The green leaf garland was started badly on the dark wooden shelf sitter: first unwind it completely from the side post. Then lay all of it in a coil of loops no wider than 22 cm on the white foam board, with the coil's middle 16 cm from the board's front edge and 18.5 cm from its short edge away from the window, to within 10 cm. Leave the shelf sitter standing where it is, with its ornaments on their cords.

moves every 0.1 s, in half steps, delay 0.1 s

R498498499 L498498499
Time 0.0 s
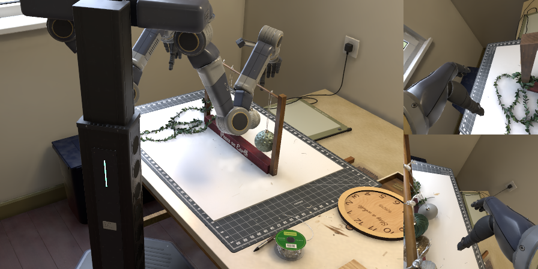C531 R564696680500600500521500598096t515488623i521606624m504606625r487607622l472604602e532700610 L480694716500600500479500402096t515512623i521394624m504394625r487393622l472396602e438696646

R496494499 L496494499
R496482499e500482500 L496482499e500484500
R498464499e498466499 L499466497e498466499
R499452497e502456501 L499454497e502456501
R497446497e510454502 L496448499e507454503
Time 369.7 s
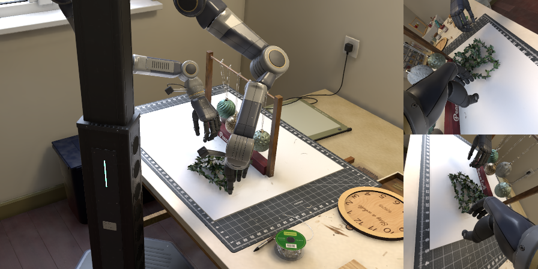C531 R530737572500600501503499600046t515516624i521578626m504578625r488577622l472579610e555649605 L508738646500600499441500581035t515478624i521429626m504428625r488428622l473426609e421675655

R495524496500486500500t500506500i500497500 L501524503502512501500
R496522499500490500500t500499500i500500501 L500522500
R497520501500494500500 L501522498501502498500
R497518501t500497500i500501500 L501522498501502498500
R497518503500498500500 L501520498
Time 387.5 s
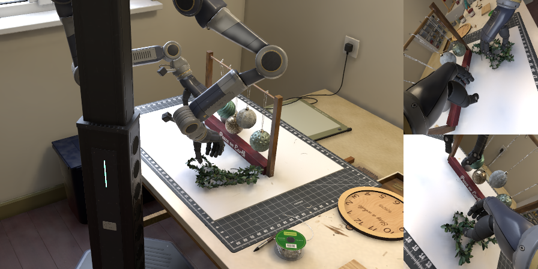C531 R510735610504600506557493582034t515522625i521571625m504572625r487572622l472574609e555642593 L500719653498600494412501548034t515478624i521429626m504429626r488428622l473426609e408678650

R499450497e521490530
R505454493500498500500t500502499i500498500m500498500r500498500l500498500e521488530
R520464478500490500500t501506499m500499500r500495500l500495500e524486542
R534474462500480500500t500502500m500498500r500498500l500498500e525484546
R546484449501474498500t500505499i500498500m500499500r500496500l500496500e524484544
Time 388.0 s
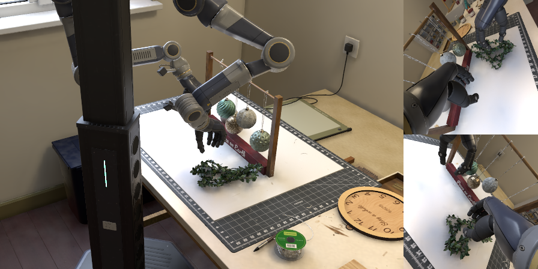C531 R512724608503600506555493583031t515524624i521570625m504570625r488570622l472572609e560638601 L500719653498600494412501548034t515478624i521429626m504429626r488428622l473426609e408678650

R552490443500472500500t500498500i500501500m500501500r500501500l500501500e515496549
R555492442500472500500i500500501m500499500e511496539
R552494443500472500500i500501500e507492516
R544494449500474500500m500499500r500501500e505490504
R536494458500480500500e504492501
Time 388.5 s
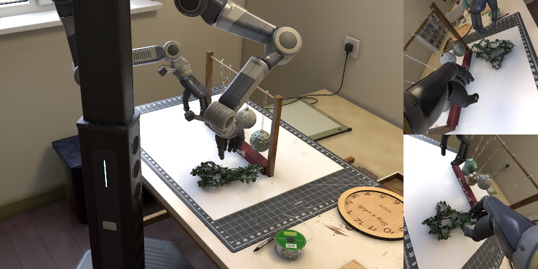C531 R526721593501600507531493595030t515525624i521570626m504569625r487569622l472571609e565636610 L501719653498600494412501548034t515478624i521429626m504429626r488428622l473426609e408678650

R520496476498488499500
hold
R498500499
hold
hold
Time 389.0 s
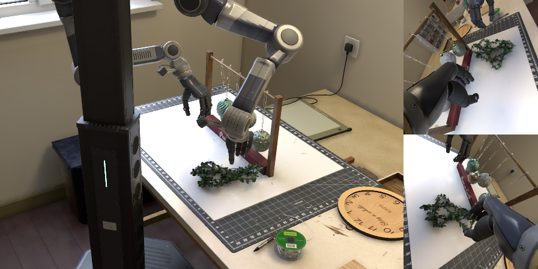C531 R532720587501600507521494598030t515524624i521570625m504569625r487570622l472571609e565635611 L500719653498600494412501548034t515478624i521429626m504429626r488428622l473426609e407678650

R506512513503492488500t500502500i500498500m500498500r500498500l500499500
R512526524504482478500t500504500m500499500
R515530527505478476500t500502500i500498500m500498500
R516530530505478476500t500504500i500498500
R516530530504478478500t500499500i500501500m500501500e492520514
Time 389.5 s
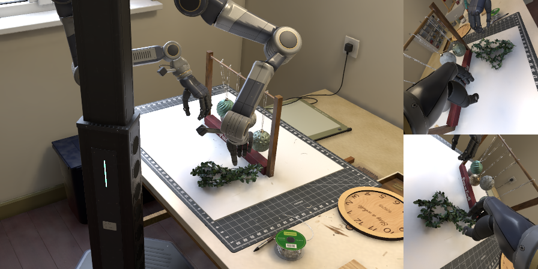C531 R534724591510599509511490599026t515527624i521568625m504568625r487568622l472571609e564637612 L500719653498600494412501548034t515478624i521429626m504429626r488428622l473426609e407678650

R515530527503478477500t500505499i500497499m500499500e492522516
R513528527503480477500t500498500i500500501m500500501e492520510
R513524522504482480500i500500501e491516505
R507514514503490488500
hold
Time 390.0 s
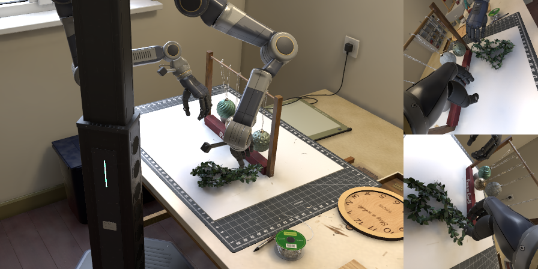C531 R540733600530594517487486598024t515528624i521567626m504567626r487568622l472570609e562642615 L500719653498600494412501548034t515478624i521429626m504429626r488428622l473426609e408678650

R498500499501500498500i500500499
hold
hold
R502510501499500497500t500502500i500498500m500498499r500498500l500497500
R505524504498500493500t500503500
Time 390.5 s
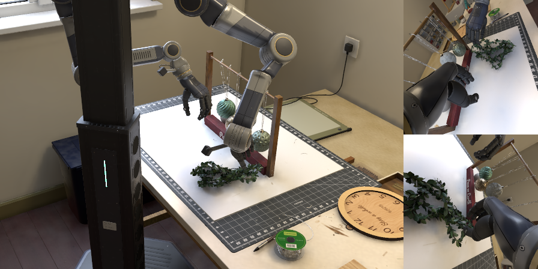C531 R541733601532593518485486598026t515526624i521567625m504567626r487568622l472570609e562642615 L500719653498600494412501548034t515478624i521429626m504429626r488428622l473426609e408678650

R506528507499502491500t500502501
R506528507499502491500t500504500i500499500m500498500
R506528507497500490500t500499500i500501500m500501500e489516500
R506526507497500490500t500499500i500501500m500500501e489516500
R503514503i500500501e494510500
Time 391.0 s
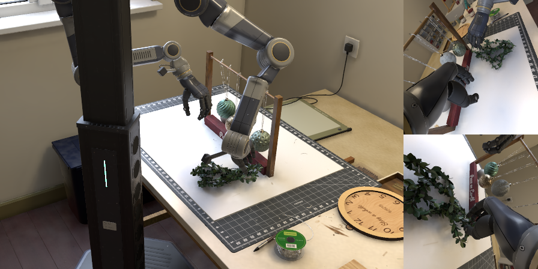C531 R543741602539591517485489598020t516530624i521565625m504565625r488566622l472568609e560645614 L500719653498600494412501548034t515478624i521429626m504429626r488428622l473426609e408678650

R500502500501502498500i500499500
Ri500499500
Rm500500499
R498500499t500504500i500496500m500494499r500495500l501496500
Rt500505500i500495500l501495500
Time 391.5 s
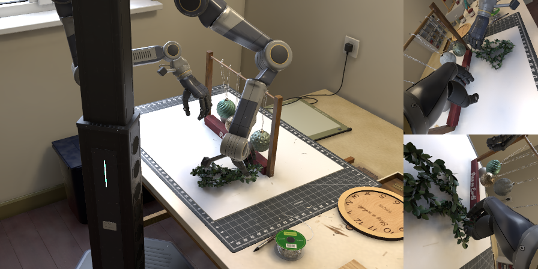C531 R544743603541590516485489598022t515528624i521565625m504565626r488566622l472568609e559647613 L500719653498600494412501548034t515478624i521429626m504429626r488428622l473426609e408678650

Rt500505500i500495500m500495500r500495500l500495500
Rt500505500i500495500m500495500r500494500l500496500
Rt500504500i500495500m500495500r500495500l500496500
Rt500504500i500495500m500495500r500494500l500495500
Rt500505500i500494500m500495500r500494500l500495500
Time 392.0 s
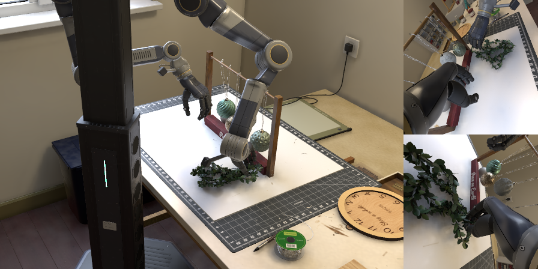C531 R544743603541590516485489598007t515535625i521557626m504556625r487557622l472560609e559647613 L500719653498600494412501548034t515478624i521429626m504429626r488428622l473426609e408678650

Ri500493500m500495500r500494500l500495500
Rt500507500i500492499m500495500r500494499l500495500
Rt500503499i500491498m500494500r500494499l500495500
Rt499507498i500495498m500498499l500494500
Rt500516495i499490497m501496498
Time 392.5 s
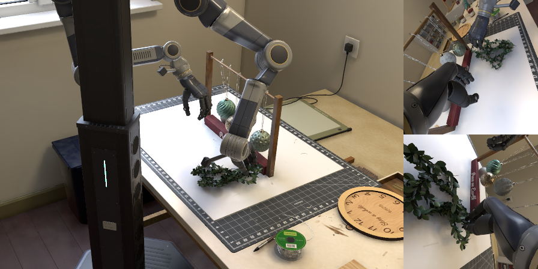C531 R544743603541590516485489598004t516534626i522554627m504552627r487550622l472553609e559647613 L500719653498600494412501548034t515478624i521429626m504429626r488428622l473426609e408678650

Rt501525492i498487495m501495497
Rt502529490i498484494m501493496
hold
hold
Rm500492496
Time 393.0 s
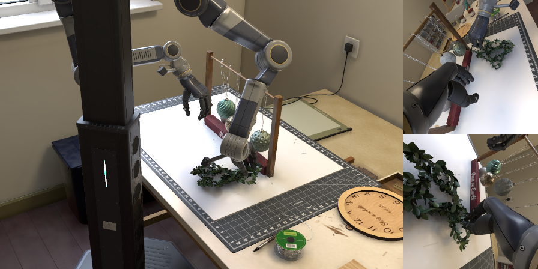C531 R544743603541590516485489598002t518535626i525552626m504551626r487547621l472549609e559647613 L500719653498600494412501548034t515478624i521429626m504429626r488428622l473426609e408678650

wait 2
Rt500528489
hold
R493498491500510500500
R488496480500524500500
R486496475500530500500
R486496475500532500500
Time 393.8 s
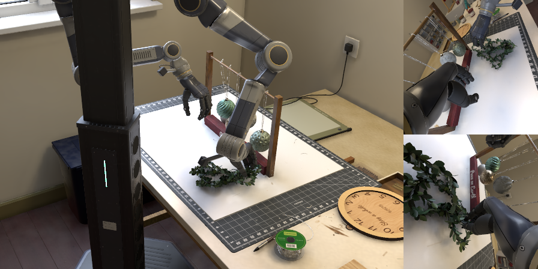C531 R543743601542590514491489599001t518535626i525552626m503550625r487547621l472549609e558646610 L501719653498600494412501548034t515478624i521429626m504429626r488428622l473426609e408678650

R485496477500534500500e490502470
R485496477498534499500e489504472
R484498481498534499500e488502470
R484498481500534500500e486500469
R482498480500534500500e486500469
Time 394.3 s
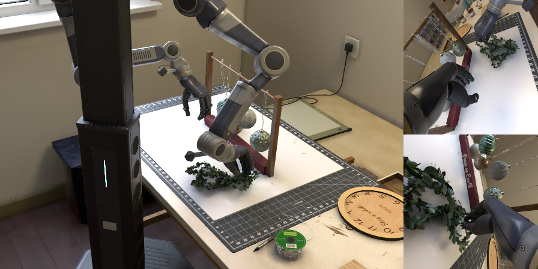C531 R539742594544590498526490596001t518535626i525552626m503550625r487547621l472549609e556646601 L500719653498600494412501548034t515478624i521429626m504429626r488428622l473426609e408678650

R483498483500534500500e488500471
R482498484500532500500
R482498486500532500500
R482500491500534500500
R482500491498534499500
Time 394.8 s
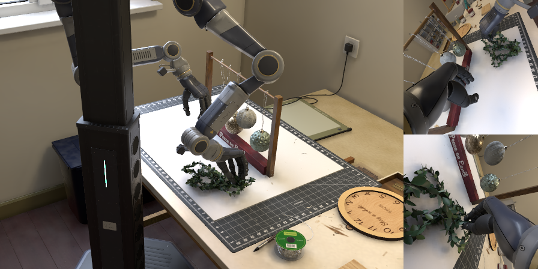C531 R535742589541590484555490583001t518535626i525552626m503550625r487547621l472549609e552646593 L500719653498600494412501548034t515478624i521429626m504429626r488428622l473426609e408678650

R480500492500534500500e485504479
R481500495500534500500e483504483
R481500495500532500500e484502481
R483500493500530500500e484502481
R489500496500520500500
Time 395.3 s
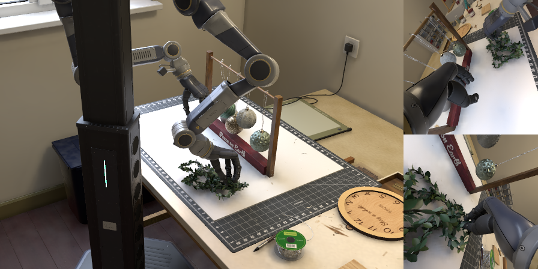C531 R530742586534590471579490561001t518535626i525552626m503550625r487547621l472549609e547647587 L500719653498600494412501548034t515478624i521429626m504429626r488428622l473426609e408678650

hold
hold
hold
R497498501
R498498499500494500500
R497498497503480499500
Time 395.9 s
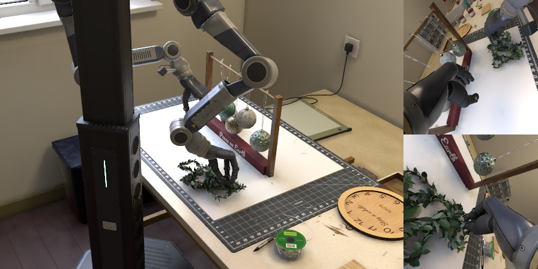C531 R528742586531590469584490554001t518535626i525552626m503550625r487547621l472549609e546647585 L501719653498600494412501548034t515478624i521429626m504429626r488428622l473426609e408678650

R495500496503468499500
R495500496504464500500
R496500494504464500500e503512519
R495500496504464500500
R495498496504464500500
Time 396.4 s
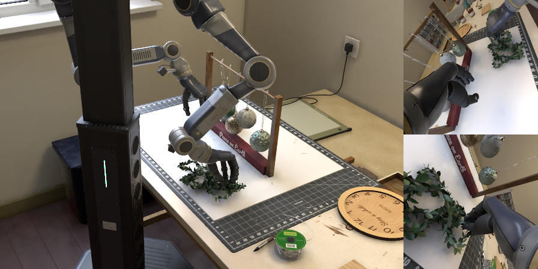C531 R528742585539590483563487577001t518535626i525552626m503550625r487547621l472549609e547649588 L500719653498600494412501548034t515478624i521429626m504429626r488428622l473426609e408678650

R496498494503464499500
R496500494503462499500
R497500497504464501500e500512517
R497500497504464501500
R498500495503464499500
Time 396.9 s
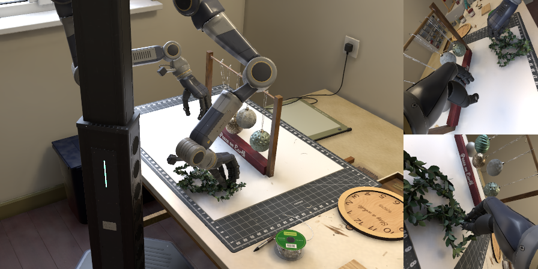C531 R527742585542591501533484593001t518535626i525552626m503550625r487547621l472549609e547651592 L500719653498600494412501548034t515478624i521429626m504429626r488428622l473426609e408678650

R498500495503464499500
R498500495504464500500e497512514
R498500495504464500500
R498500495504464500500
R500500496503464499500e503496497
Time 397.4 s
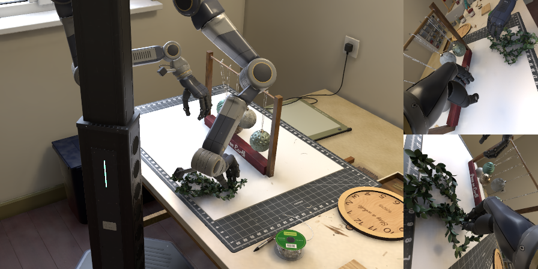C531 R527742584540590517502481598001t518535626i525552626m503549625r487547621l472549609e546654595 L500719653498600494412501548034t515478624i521429626m504429626r488428622l473426609e408678650

R498498495503464499500
R500498496504464500500
R500500496504466501500
R499500497502472501500
hold
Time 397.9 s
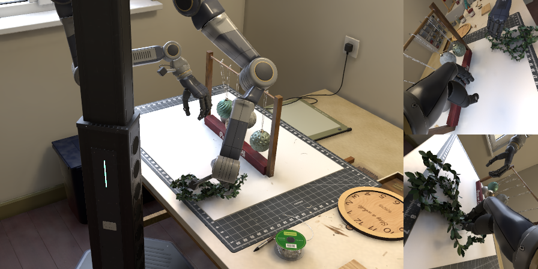C531 R527742583530589534466477591001t518535626i525552626m503549625r487547621l472549609e546654595 L500719653498600494412501548034t515478624i521429626m504429626r488428622l473426609e408678650

hold
R496500499500500500500
hold
R498498499
hold
hold
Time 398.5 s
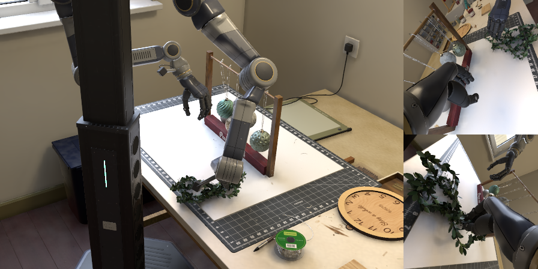C531 R527742583529589535463477590001t518535626i525552626m503549625r487547621l472549609e546654596 L500719653498600494412501548034t515478624i521429626m504429626r488428622l473426609e408678650

R501500503 L497500501500502500500
R511498511498508499500 L491498507500504500500
R521496517496516499500 L485496516500506500500
R526496521494520498500 L484494519500506500500
R525498523494522498500 L484494518500506500500
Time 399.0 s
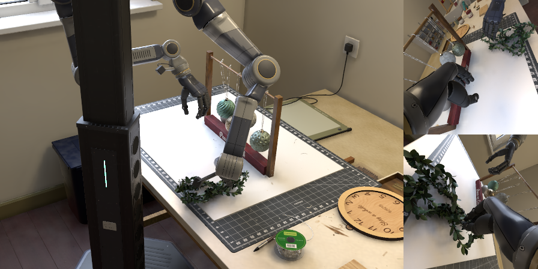C531 R530742586532590531470479593001t518535626i525552626m503549625r487547621l472549609e548653598 L499718655497600494414501551034t515478624i521429626m504429626r488428622l473426609e407678650

R525498523496526499500 L484496518500508500500
R524496520496530499500 L484496518500508500500
R519496518496534499500e513488510 L485494516500508500500
R516498515496536500500e510490506 L484494518500506500500
R512500513497536501500e509488499 L482494519500506500500
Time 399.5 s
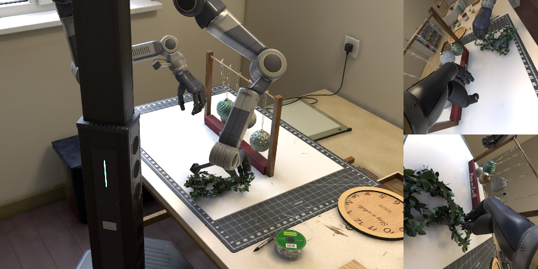C531 R537741591540590516497484599001t518535626i525552626m503549625r487547621l472549609e554649601 L495717660497600494418501557034t515478624i521429626m504429626r488428622l473426609e408678651

R508498512498536499500e507488494 L483496515500508500500
R503498508498536499500e504488491 L490498509
R500500504498536499500
R499500502497536501500
R496498500497536501500
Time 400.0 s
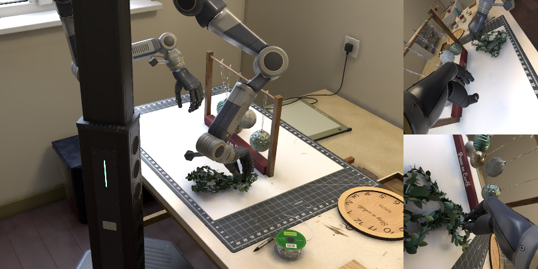C531 R540741593542591499531486594001t518535626i525552626m503549625r487547621l472549609e555646599 L492716663497600494420501560034t515478624i521429626m504429626r488428622l473426609e408678651

R494498500497536501500e499494487
R494500500498536499500
R494500500498536499500 L498498499
R494500498499536502500
R493500497499536502500e495496485
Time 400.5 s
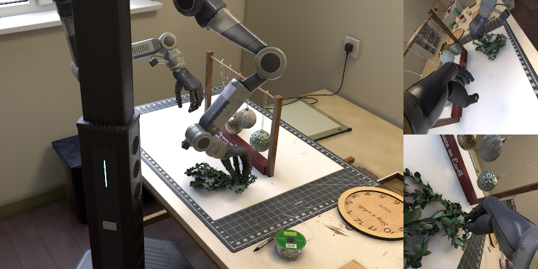C531 R538741592538591483562489577001t518535626i525552626m503549625r487547621l472549609e554644594 L492716663497600494420501560034t515478624i521429626m504429626r488428622l473426609e408678651

R493500497500536500500
R490500498500536500500
R490498498498536499500
R491498496498534499500
R489500496500536500500e488500482
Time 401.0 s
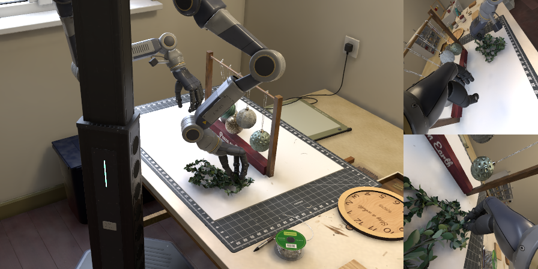C531 R536742591529591470585489551000t518535626i525552626m503549625r487547621l472549609e551643588 L492716663497600494420501560034t515478624i521429626m504429626r488428622l473426609e408678651

R489500496500536500500e487502484
R488500497500536500500e478496468
R490500498500534500500e465492452
R491500496500530500500e463494453
R493498495500518500500e477496472
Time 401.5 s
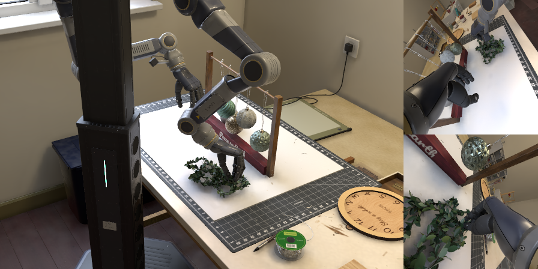C531 R533742590519591463597490523000t518535626i525552626m503549625r487547621l472549609e545642580 L493716663497600494420501560034t515478624i521429626m504429626r488428622l473426609e408678651

hold
R500500500
hold
hold
hold
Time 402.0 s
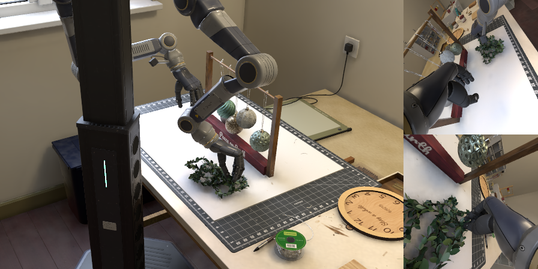C531 R533742590515591461598490515000t518535626i525552626m503549625r487547621l472549609e542642576 L493716663497600494420501560034t515478624i521429626m504429626r488428622l473426609e408678651

Lt504498501i500496500m500499500
Lt528484498i501482500m500488502r499495501l500499500
Lt548464485i503455491m500459501r498481502l497490499
Lt548446468i505439478m500440492r496451493l492473494
Lt522438456i505451476m500438479r496439480l489460483
Lt495450462i503476483m500462480r497450476l492466482
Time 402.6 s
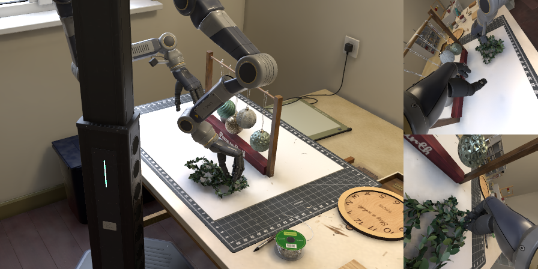C531 R533742590515591461598490515000t518535626i525552626m503549625r487547621l472549609e542642576 L492716663497600494420501560041t553457619i523399623m504403629r487416624l471420609e408678651

Lt486471478i501491492l496481486
Lt492490492i501494493m500490491r499490491l498492493
Lt494496498r500496496l498495494
R496498499500492500500 L497510490499504497500t496497499i500499498m500495495
R496498499501480498500 L497530475496508494500t496498500i500501500
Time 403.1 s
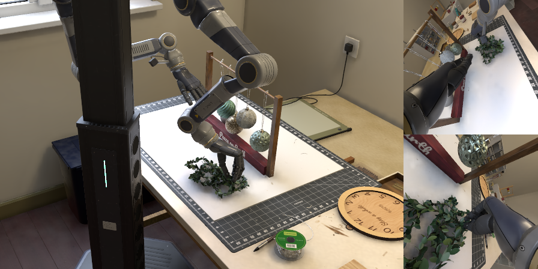C531 R533742590515591461598490515000t518535626i525552626m503549625r487547621l472549609e542642576 L492716663497600494420501560030t560398575i527358600m504349605r482356599l461380589e408678651

R496500499501470498500 L495544464495512491500i500501500m501499498r500499499l500498497
R494500498500466500500 L494550461494514489500i500496495m501500499
R495500496503466499500e516504519 L495550459493516486500r500499499
R495500496503466499500 L495550459493516486500r500499498
R494500498501466498500 L494550461494514489500
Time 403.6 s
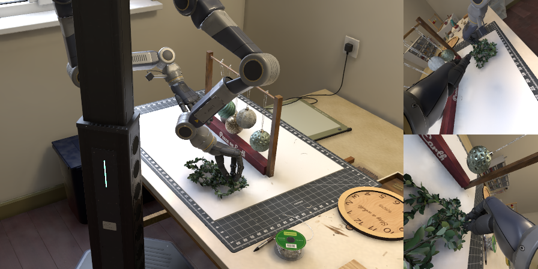C531 R532742589526591468591489541000t518535626i525552626m503549625r487547621l472549609e545642580 L492728653504599489428511569028t556396575i526360602m505347602r483354597l461379588e404679649

R497498497501466498500 L494550461494514489500
R497500497501466498500 L496550460494516487500r500499498
R495500496501466498500e509508521 L498550461494514487500i500501500r500499498
R495500496500466500500 L502546462494510489500i500497496
R497500497500466500500 L505540465496508494500
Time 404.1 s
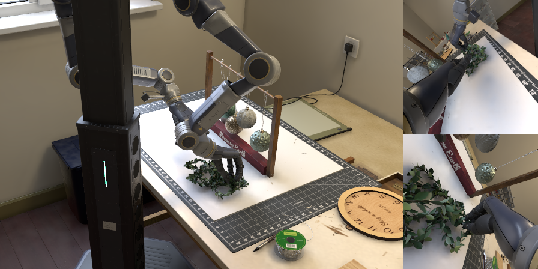C531 R532742589536591479572487568000t518535626i525552626m503549625r487547621l472549609e548644584 L492742642513597482441522577028t556396575i526360601m505347602r483357600l461379588e403679649

R497500497501468498500 L508536469497506497500
R496500499501470498500 L513532473r499497497
R496500499501476498500e505508515 L510524480i501497496
L504510491i500501500r499497497
R498498499 L499500497i501497496r500498497
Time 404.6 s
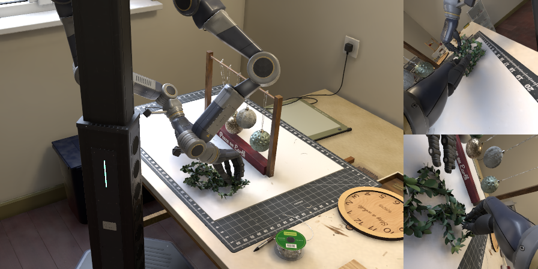C531 R532742589542590491549486586000t518535626i525552626m503549625r487547621l472549609e549646588 L495752634515596478445526579028t556396575i526359600m505347602r482355598l461379588e408678650

hold
hold
L493510486r500499498
L488522471
L487524473i500501500
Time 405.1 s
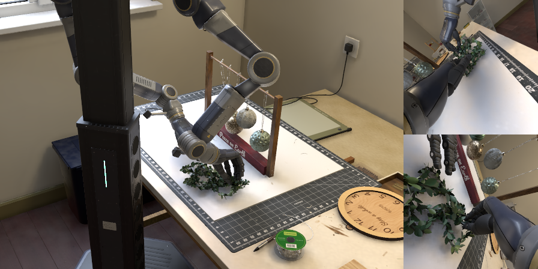C531 R532742589542590491548486586000t518535626i525552626m503549625r487547621l472549609e549646588 L494753633515596478445526579029t556396575i527359600m505347602r483356600l461379588e408678650

L493520486i500497496
L497516497i500497496r500497497
L498516499
L498518499r500497497
L498516499r500498497
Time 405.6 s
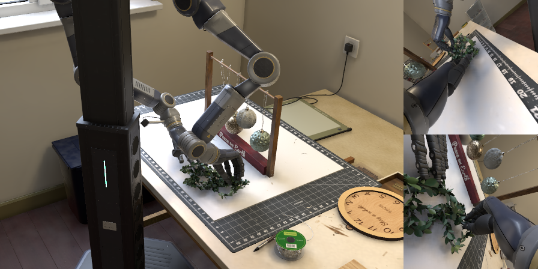C531 R532742589542590491549486586000t518535626i525552626m503549625r487547621l472549609e549646588 L493759629515596478445526579028t556396575i526360601m505347602r483355598l461379588e409678649

L499508502
Li501497496
L498502499i500500499r500499498
Li500500498
L498500499i500499497
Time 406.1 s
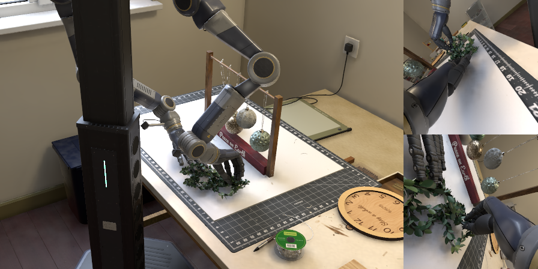C531 R532742589542590491549486586000t518535626i525552626m503549625r487547621l472549609e549646588 L493761629515596478445527579029t556396575i527358599m505347602r483356600l461379588e411678650

R498500499500494500500 Li500499497
R496500494502480501500 Li500496492
R495502491502468501500 Li500498495r499497497
R495502490503464499500 Li500496491
R495502490503462499500e497514514 Li500499499r499497496
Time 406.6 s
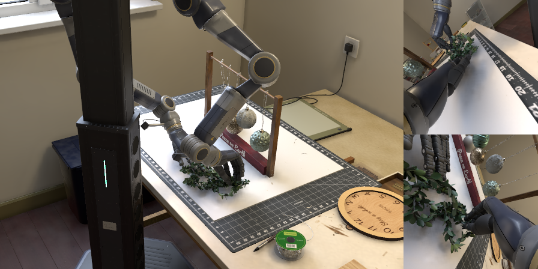C531 R532742588542591498536485592000t518535626i525552626m503549625r487547621l472549609e549647589 L493761629515596478445527579030t556396575i527356596m505347602r483357600l461379588e410678650

R494500489503462499500e498514516 Li500501503r500498497
R493500491502464501500e497510512 Lr500500499
R495502491502464501500e498510510
R495502490503464499500e496510509 Li500500501r500501501
R496500488503464499500
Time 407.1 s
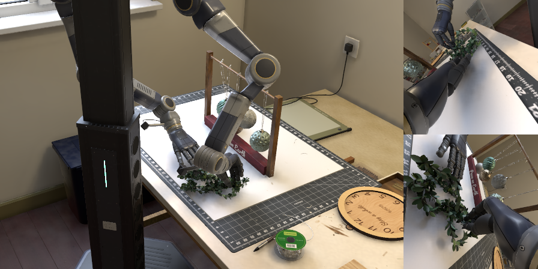C531 R530743586540590515502483598000t518535626i525552626m503549625r487547621l472549609e549650593 L493761629515596478445526579030t556396575i527357597m505347602r482355597l461379588e411678650

R496500488502464501500
R494502487502464501500
R494502487502464501500
R494500487502464501500
R496500488502464501500e497510512
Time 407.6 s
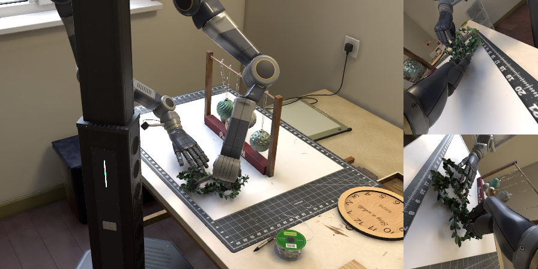C531 R529743583532590530468480593000t518535626i525552626m504549625r487547621l472549609e548652594 L493761629515596478445526579030t556396575i527356597m505347602r482355597l461379588e411678650

R495500490502466501500e497512512
R497500492502472501500e497508507
hold
hold
hold
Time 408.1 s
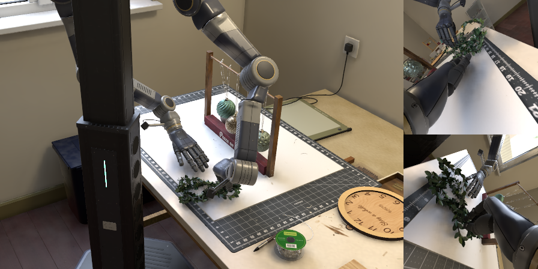C531 R528744581522589539444478580000t518535626i525552626m503549625r487547621l472549609e547654596 L493761629515596478445526579030t556396575i527356597m505347602r482355597l461379588e411678650

hold
R498500499
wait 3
L499464497502502501500
L498428493506504502500
L497408486509506506500
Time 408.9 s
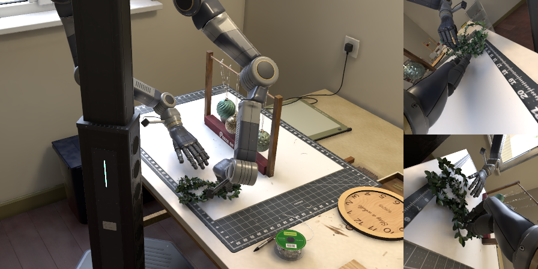C531 R528744581522589539445479581000t518535626i525552626m504549625r487547621l472549609e547654596 L493755628515597479445525580030t556396575i527356597m505347602r482355597l461379588e409678649

L497404475510510506500
L499408454514516508500
L498418439515520510500
L498434439516520508500
L498452452512516507500
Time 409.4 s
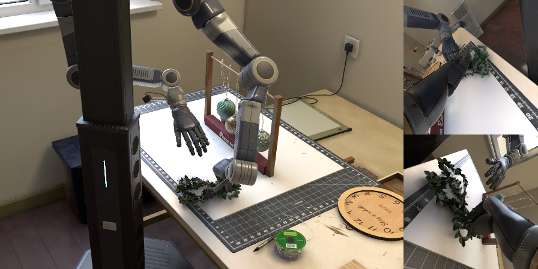C531 R528744581522589539445479581000t518535626i525552626m503549625r487547621l472549609e547654596 L492731618506599491456511589030t556396575i527356597m505347602r482355597l461379588e404679648

L496474473507508505500
hold
R497498501
L499500502
hold
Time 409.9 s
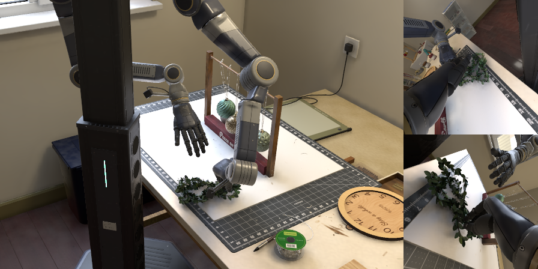C531 R528744581522589539445479581000t518535626i525552626m503549625r487547621l472549609e547654596 L492727613502600496461505592030t556396575i527356597m505347602r482355597l461379588e407678649

hold
hold
L500500500
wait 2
Ll500499499
Lt510508504i499505505m499502503
Lt522533520i497515514m499513511r501506506l501500500
Lt514563538i495529523m499527518r503513512l503506506
Lt481586545i496530521m500532518r504528520l507511511
